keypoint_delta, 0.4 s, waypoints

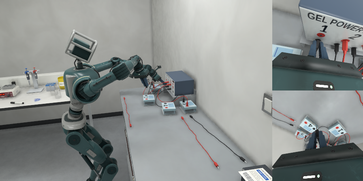R 39 521 1543, 33 93 16, -80 19 57, 11. L 215 646 1920, 70 71 9, 13 -1 -99, 11. Base. Camera 765, -2 34 94, 100 6 0

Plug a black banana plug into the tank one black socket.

R500500501492503505509499493 L499503499504498486500498514 B500500500
